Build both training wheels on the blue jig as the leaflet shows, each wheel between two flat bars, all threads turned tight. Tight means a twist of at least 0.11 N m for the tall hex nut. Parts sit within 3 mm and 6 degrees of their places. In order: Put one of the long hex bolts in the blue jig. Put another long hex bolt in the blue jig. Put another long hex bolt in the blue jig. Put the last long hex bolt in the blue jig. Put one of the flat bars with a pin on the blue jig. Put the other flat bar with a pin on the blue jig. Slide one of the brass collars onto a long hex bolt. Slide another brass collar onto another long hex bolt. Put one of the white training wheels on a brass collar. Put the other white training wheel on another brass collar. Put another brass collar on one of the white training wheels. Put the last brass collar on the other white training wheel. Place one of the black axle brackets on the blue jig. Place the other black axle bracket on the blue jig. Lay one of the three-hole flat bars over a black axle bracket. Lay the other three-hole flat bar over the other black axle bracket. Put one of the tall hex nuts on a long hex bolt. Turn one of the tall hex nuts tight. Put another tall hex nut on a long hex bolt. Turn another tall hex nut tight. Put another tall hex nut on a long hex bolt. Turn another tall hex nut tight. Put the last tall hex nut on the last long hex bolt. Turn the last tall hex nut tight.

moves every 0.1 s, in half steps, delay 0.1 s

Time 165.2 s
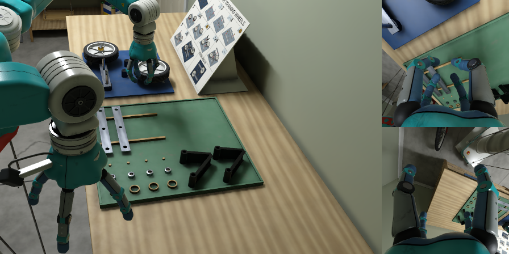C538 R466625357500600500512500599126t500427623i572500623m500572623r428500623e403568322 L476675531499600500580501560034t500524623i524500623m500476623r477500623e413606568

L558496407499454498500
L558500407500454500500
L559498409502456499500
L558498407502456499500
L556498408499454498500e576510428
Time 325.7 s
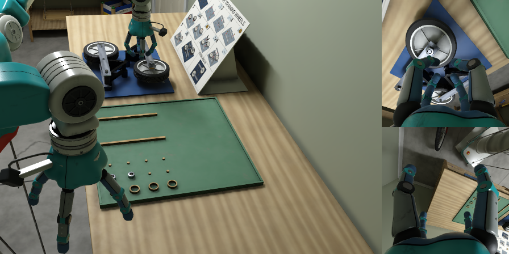C538 R466626357500600500512500599126t500427623i572500623m500572623r428500623e403569322 L470675569500600501527501404033t500523623i523500623m500477623r476500623e402597568

L504498392499450498500
L504496392500450500500
L506498391498450501500
L507498392497448500500
L506498391499448498500e552576503
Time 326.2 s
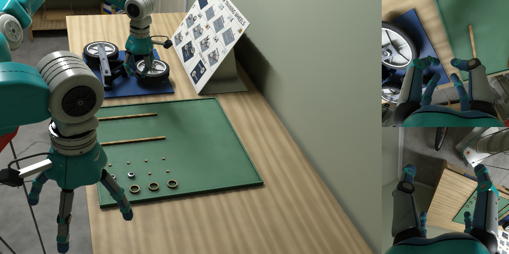C538 R466625357500600500512500599126t500427623i572500623m500572623r428500623e403569322 L471675540500600500567500425033t500523623i523500623m500477623r476500623e406605570

L504498392500450500500e562576493
L503498390500450500500
L504498392500448500500
L504498392500448500500
L504498392500450500500
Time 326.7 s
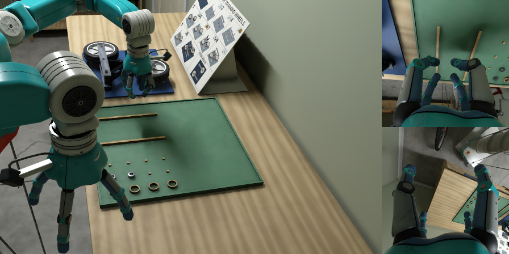C538 R466625357500600500512500599126t500427623i572500623m500572623r428500623e403569322 L473675511500600500593500464033t500523623i523500623m500477623r476500623e423625567

L505498389500450500500
L505502389500450500500
L504504392500450500500e573516428
L504508392499450498500e567504425
L503514393499450498500e562498419
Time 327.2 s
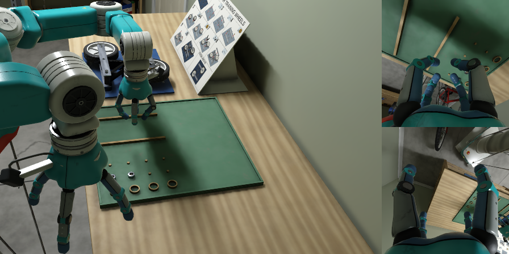C538 R466625357500600500512500599126t500427623i572500623m500572623r428500623e403569322 L474676481500600501600500508033t500523623i523500623m500477623r476500623e445636549

L503524400500454500500e551508424
L503530410500458500500
L502542426499464498500
L501552442499472498500
L500552463498482501500
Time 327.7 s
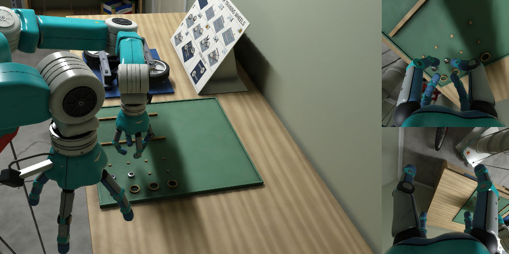C538 R466626356500600500512500599126t500427623i572500623m500572623r428500623e403569322 L475685457500600501589499545033t500523623i523500623m500477623r476500623e458640528

L500544483498492501500
L498524497499498498500
L497506500
hold
hold
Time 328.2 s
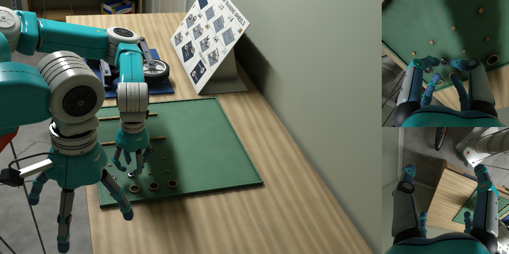C538 R466625357500600500512500599126t500427623i572500623m500572623r428500623e403569322 L475693453500600500587500550033t500523623i523500623m500477623r476500623e459646524

hold
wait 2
L497510502501498502500
L496524501
L496530501
L498526501
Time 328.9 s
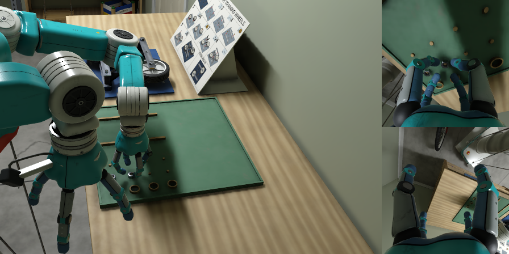C538 R466626357500600500512500599126t500427623i572500623m500572623r428500623e403569322 L475697454499600500586500551033t500523623i523500623m500477623r476500623e458647524

L498522501
L497516500
L497508500
Lt500501500
hold
L498502501t500496500i496500500m500504500r504500500
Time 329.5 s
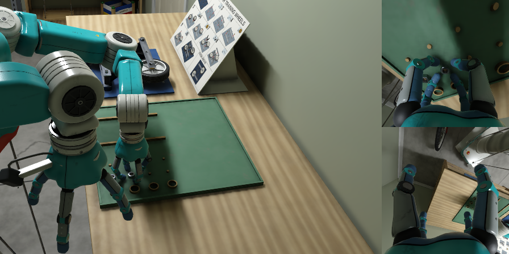C538 R466625357500600500512500599126t500427623i572500623m500572623r428500623e403569322 L475701454500600500586500551033t500523623i523500623m500477623r477500623e458650524

hold
Lm500504500
Lt500496500i496500500m500505500r504500500
Lt500496500i496500500r504500500
Lt500496500i496500500m500504500
Lt500496500i496500500m500505500r504500500
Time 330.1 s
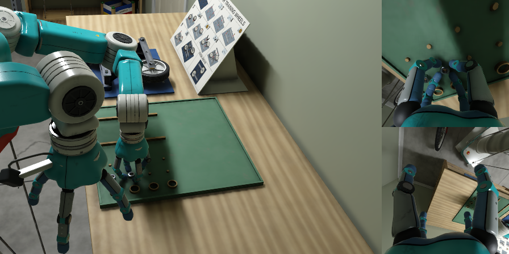C538 R466626357500600500512500599126t500427623i572500623m500572623r428500623e403569322 L475701454500600500586500551023t500518623i518500623m500482623r482500623e458650524

Lt500496500i496500500r504500500
Lt500496500i496500500m500504500r504500500
Lt500499500i495500500r504500500
Lt500498499i497500499m500503499r502500499
Lt500494497i492500496m500509496r508500496
Lt500490495i487500493m500514493r513500493
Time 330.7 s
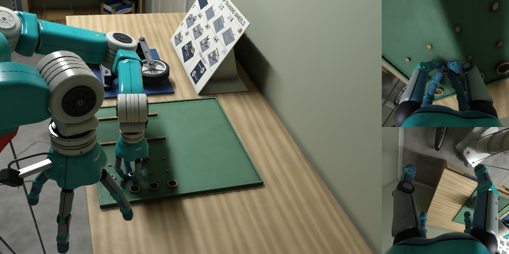C538 R466626357500600500512500599126t500427623i572500623m500572623r428500623e403569322 L475701454500600500586500551015t500514623i514500623m500486623r486500623e458650524

Lt500490495i486500492m500515492r514500492
hold
Lr513500493
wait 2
L498488501
L498474501
L498452501
L497438500500498500500
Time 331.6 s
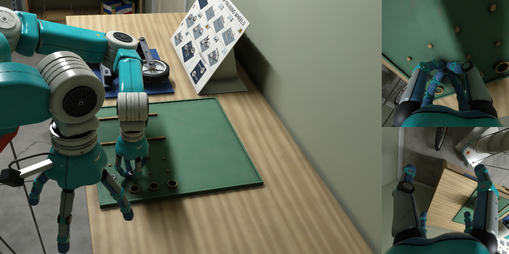C538 R466626357500600500512500599126t500427623i572500623m500572623r428500623e403569322 L475699454499600500586500551013t500513623i513500622m500487623r487500622e458649524

L497430502
L496432511500494500500
L490440533500482500500
L481452559500470500500
L474462582500458500500
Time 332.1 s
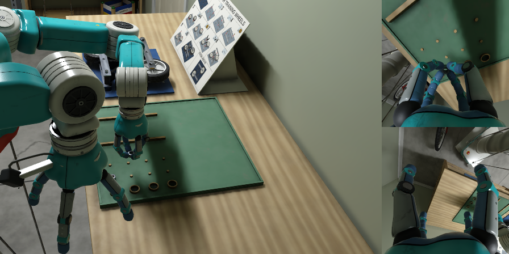C538 R466626356500600500512500599126t500427623i572500623m500572623r428500623e403569322 L474683457500600500583500557013t500513623i513500622m500487623r487500622e459641527

L469472596500450500500
L468478601500446500500
L467484602501446502500
L468488604501448502500
L468492604501446502500
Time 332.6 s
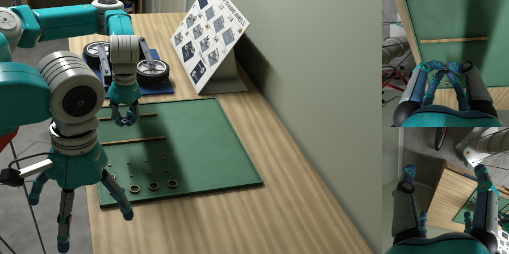C538 R466626357500600500512500599126t500427623i572500623m500572623r428500623e403569322 L467676482500600500550500587013t500513623i513500622m500487623r487500622e445633550

L468494604502446499500
L467494602502446499500
L468494604501446502500
L469496603501446502500
L468496604500446500500
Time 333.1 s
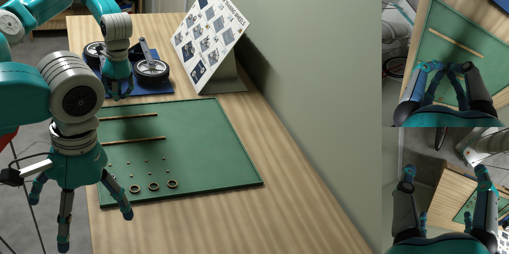C538 R466625357500600500512500599126t500427623i572500623m500572623r428500623e403569322 L458675509500600500501500600013t500513623i513500622m500487623r487500622e417615569

L468496604502446499500
L468496604502446499500e417400469
L468496604500446500500e432426469
L469496606500446500500
L466498605503446500500
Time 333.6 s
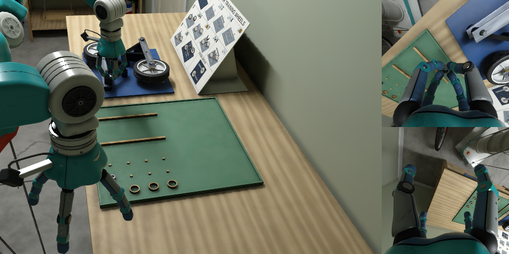C538 R466625357500600500512500599126t500427623i572500623m500572623r428500623e403569322 L450675537500600500453500588013t500513623i513500622m500487623r487500622e393587564

L467498602503446500500
L468498604500446500500
L468498604500448500500
L467498602502448499500
L467496602502446499500e490502500
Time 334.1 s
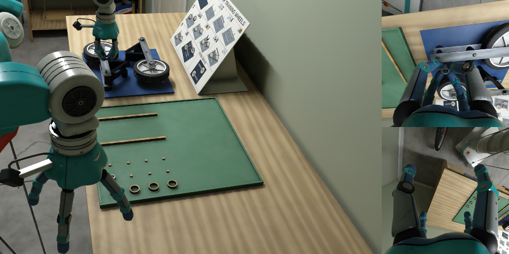C538 R466626357500600500512500599126t500427623i572500623m500572623r428500623e403569322 L442675565499600500416500554013t500513623i513500622m500487623r487500622e384579558

L468496604501446502500e495510506
L469498603501446502500e503514510
L470500597500448500500
L473504585502456499500
L477512567503464500500
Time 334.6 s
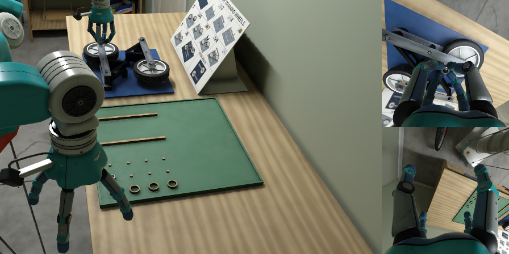C538 R466625357500600500512500599126t500427623i572500623m500572623r428500623e403569322 L434675592499600500400499507013t500513623i513500622m500487623r487500622e384581560

L486522541501478502500
L493526520500490500500
L496518505
hold
L499498498
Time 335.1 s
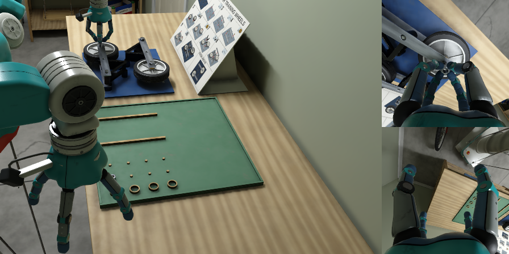C538 R466625357500600500512500599126t500427623i572500623m500572623r428500623e403569322 L431681603499600500401499489013t500513623i513500622m500487623r487500622e387585563

hold
hold
hold
hold
L500500500500490500500
L503502500500482500500
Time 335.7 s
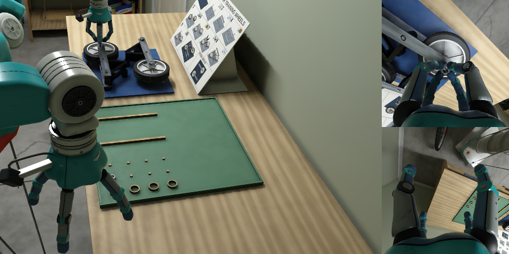C538 R466625357500600500512500599126t500427623i572500623m500572623r428500623e403569322 L431681602499600500401499488013t500513623i513500622m500487623r487500622e387585563

L503502500500478500500
L502504499500478500500
L500506500502484499500
L500508500502490499500
L500508500500494500500
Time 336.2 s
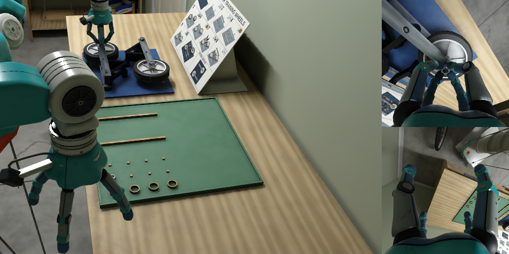C538 R466625357500600500512500599126t500427623i572500623m500572623r428500623e403569322 L431682602500600501404500471013t500513623i513500622m500487623r487500622e388586563

L500508500
L497506500
L497506500
hold
hold
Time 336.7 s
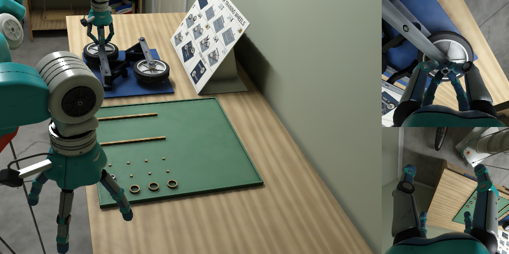C538 R466626356500600500512500599126t500427623i572500623m500572623r428500623e403569322 L432683602500600501405500469013t500513622i513500622m500487623r487500622e389586563

hold
hold
L499498498
L499492498i488501494r512501494
L498488501
L498482501
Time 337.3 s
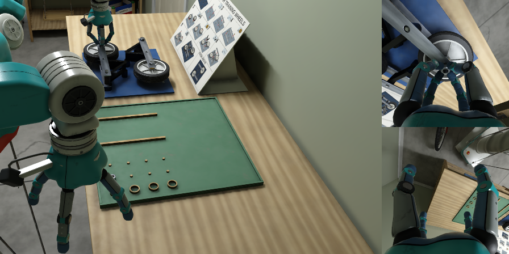C538 R466626357500600500512500599126t500427623i572500623m500572623r428500623e403569322 L432683602499600500405499469013t500513623i513500622m500487623r487500622e389586563

hold
L500494500
hold
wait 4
L497504500
L497508500500498500500
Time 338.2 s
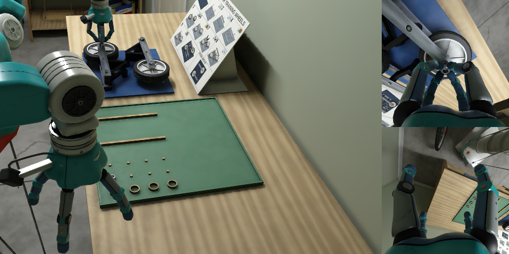C538 R466625357500600500512500599126t500427623i572500623m500572623r428500623e403569322 L432681602499600501405500470013t500513623i513500622m500487623r487500622e388585563

L497510500
L500508500
L499506498
L498506501
hold
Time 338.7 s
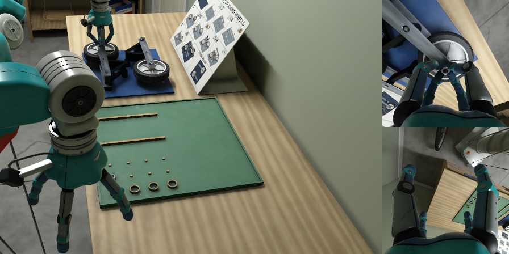C538 R466625357500600500512500599126t500427623i572500623m500572623r428500623e403569322 L431684602499600500405499469013t500513623i513500622m500487623r487500622e389586563

hold
L500500500
hold
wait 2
L500500500500528500500
L500500500500560500500e488508507
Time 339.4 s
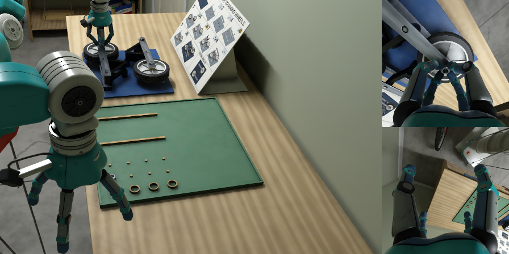C538 R466625357500600500512500599126t500427623i572500623m500572623r428500623e403569322 L431684602499600501405499469013t500513623i513500622m500487622r487500622e389586563

L500500500497588500500
L500500500498606501500
L500500500500614500500
L500500500500616500500i488501494r512501494
L500500500498616501500i488501494r512501494e485512506
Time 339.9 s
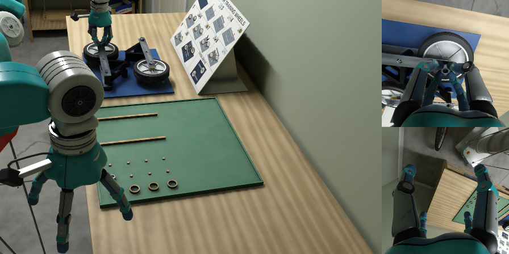C538 R466625357500600500512500599126t500427623i572500623m500572623r428500623e403569322 L431684602500600501412500547013t500513623i513500622m500487622r487500622e386588565

L499500498498616501500i488501494r512501494
L500500500498614501500i488501494r512501494
L499500498498616501500i488501494r512501494
L499500498500616500500i488501494r512501494
L498500501500616500500i488501494r512501494e486512505
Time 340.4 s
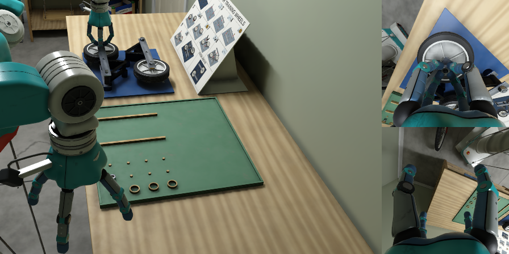C538 R466625357500600500512500599126t500427623i572500623m500572623r428500623e403569322 L431684602499600500498500600013t500513623i513500622m500487622r487500622e383590566

L498500501498614501500i488501494r512501494
L500500500498614501500i488501494r512501494
L499500498500616500500i488501494r512501494
L497500500500616500500i488501494m499514492r512501494e488510504
L498500501498616501500i488501494r512501494
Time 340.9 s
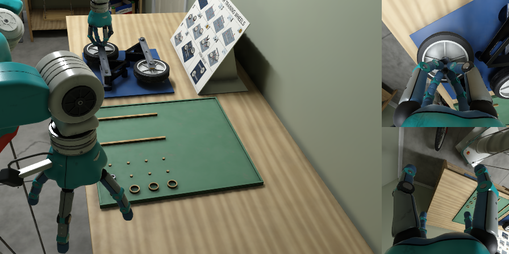C538 R466625357500600500512500599126t500427623i572500623m500572623r428500623e403569322 L431684602500600501586500551013t500513623i513500622m500487622r487500622e380592567

L498500501498616501500i488501494r512501494
L498500501498616501500i488501494m499514493r512501494e491512504
L498500501498616501500i488502494m499514493r512501494
L498500501498614501500t500490495i488502494m499514493r512502494
L498500501500614500500i488502494r512502494
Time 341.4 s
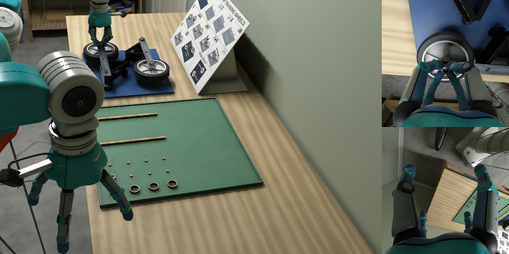C538 R466625357500600500512500599126t500427623i572500623m500572623r428500623e403569322 L431684602500600500586500449013t500513623i513500622m500487622r487500622e378595568

L498500501500616500500i488502494m499514492r512502493e491514504
L498500501498616501500i488502494m499514492r512502493
L498500501498616501500i488502494m499514492r512502493
L498500501498612501500i488502494m499514492r512502494
L500500500500596500500i488502494m499514493r512502494e492512503
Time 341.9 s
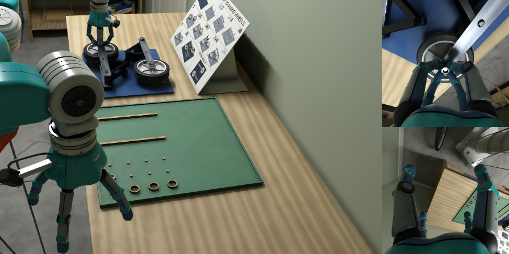C538 R466625357500600500512500599126t500427623i572500623m500572623r428500623e403569322 L431684602500600500497500400013t500513623i513500622m500487622r487500622e376598569

L501500502500576500500t500493497i491501496m499511495r509501496
L498500501500544500500t500498499i497500499m500504499r503500499
Lt500501500i501500500m500499500r499500500
Lt500502500i502500500m500498500r498500500
Lt500503500i503500500m500497500r497500500
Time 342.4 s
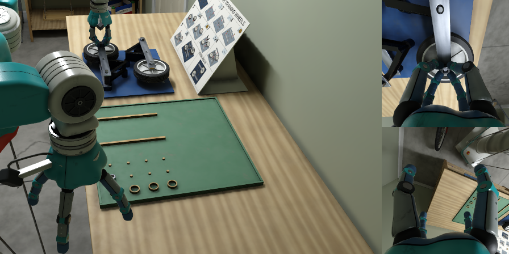C538 R466625356500600500512500599126t500427623i572500623m500572623r428500623e403569322 L431684602500600501444500417014t500514623i514500623m500486623r486500623e375599569

Lt500504500i504500500m500496500r496500500
Lt500508500i508500500m500492500r492500500
Lr494500500
hold
hold
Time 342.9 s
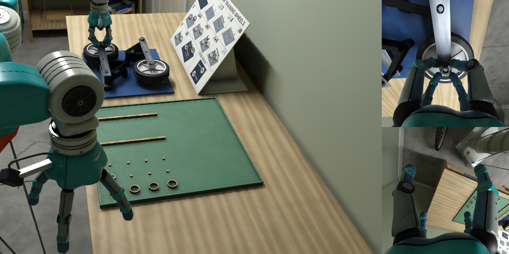C538 R466625357500600500512500599126t500427623i572500623m500572623r428500623e403569322 L431685602500600501444500417029t500522623i521500623m500480623r479500622e375599569

hold
hold
L500496500500472500500
L500494500499438498500r499500500
L500496500499408498500e502496499
L497498500500392500500
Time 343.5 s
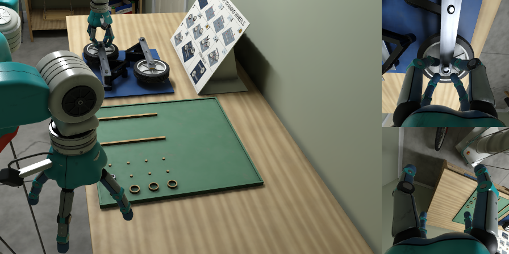C538 R466625357500600500512500599126t500427623i572500623m500572623r428500623e403569322 L431684602500600500464500407033t500524623i523500623m500477623r477500622e375599569

L497498500500384500500
L500498500500380500500
L500498500502380499500e506492498
L500498500502380499500
L497498500500380500500
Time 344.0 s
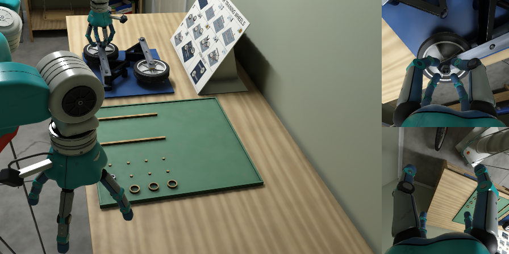C538 R466625357500600500512500599126t500427623i572500623m500572623r428500623e403569322 L431684602500600500563500423033t500524623i523500623m500477623r477500623e377596568

L498498501500380500500
L500498500500380500500e508492497
L500496500502382499500
L498496501502380499500
L497498500500380500500
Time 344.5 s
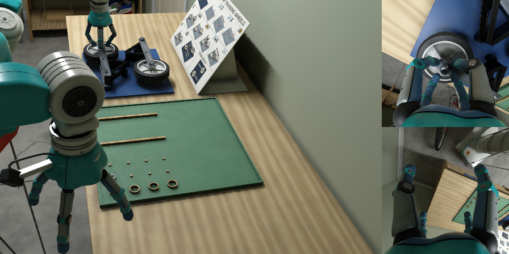C538 R466626357500600500512500599126t500427623i572500623m500572623r428500623e403569322 L431684602500600500598500521033t500524623i523500623m500477623r477500623e379594567

L499498498500380500500e509494498
L500498500500382500500
L498498501500380500500
L498498501500380500500
L500498500502380499500
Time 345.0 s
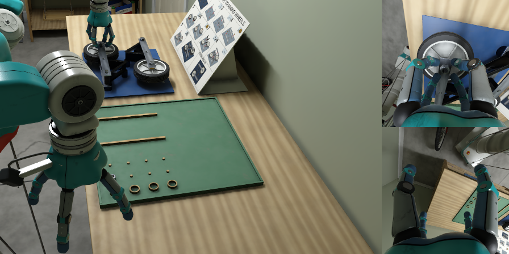C538 R466625357500600500512500599126t500427623i572500623m500572623r428500623e403569322 L431684602500600500524500597033t500524623i523500623m500477623r477500623e382591566

L500498500502380499500e508494497
L497498500500382500500
L500498500500382500500t500496500i497500500m500504500r503500500
L500498500500380500500i496500500
L500498500500382500500t500495500m500504500r504500500
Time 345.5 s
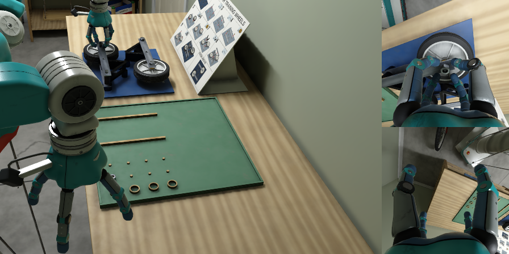C538 R466625357500600500512500599126t500427623i572500623m500572623r428500623e403569322 L431684602500600500425500566032t500523623i523500623m500477623r477500623e385588565

L498498501500400500500t500495500i496500500m500505500r504500500e508496497
L498498501500422500500t500496500i496500500
L499498498500456500500t500495500i496500500m500505500r504500500
L499498498500490500500t500495500i496500500m500505500r504500500
L500496500500526500500t500495500i496500500m500505500
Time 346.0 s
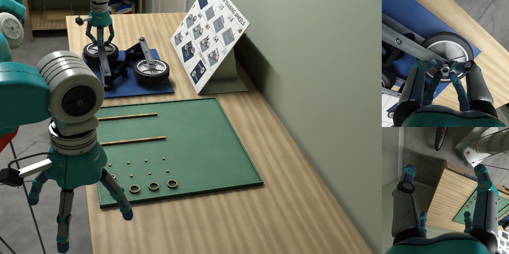C538 R466625357500600500512500599126t500427623i572500623m500572623r428500623e403569322 L431684602500600500400500492019t500516623i517500623m500484623r482500623e388587564

L500496500500558500500t500501500i496500500m500501500r504500500
L500498500500586500500i495500500m500500499r504500500
L498498501499606498500t500499499i499500500m500502499r501500500
L498500501500614500500t500492497i494500497m500507497r505500497e483512508
L498498501500616500500t500489495i489500493m500512494r510500494
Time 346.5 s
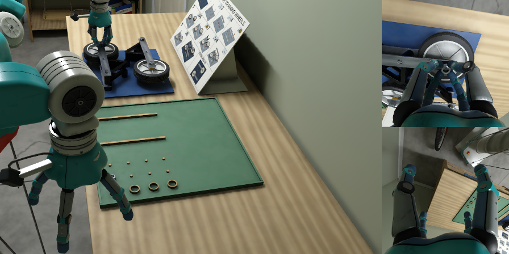C538 R466626357500600500512500599126t500427623i572500623m500572623r428500623e403569322 L431684602500600500412500548017t500516624i515500624m500486623r485500624e386588565

L500498500500616500500t500488494i484500490m500517491r514500492
L498498501500614500500t500490496i487500493m500514493r510500495
L500496500500614500500t500490495i487500493m500516492r511500494
L498498501500616500500t500489495i486500493r512500494e486512505
L498498501500616500500
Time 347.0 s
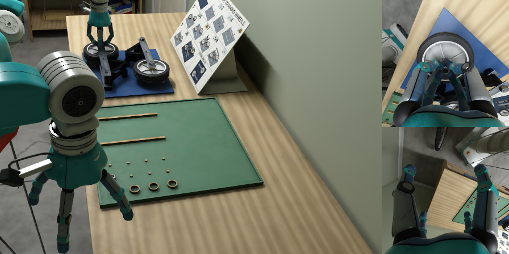C538 R466626357500600500512500599126t500427623i572500623m500572623r428500623e403569322 L431684602500600500499500600013t500513623i513500623m500487623r487500622e383590566

L500496500500616500500
L500498500500614500500
L500498500500614500500e489512506
L498498501500614500500
L500498500500616500500
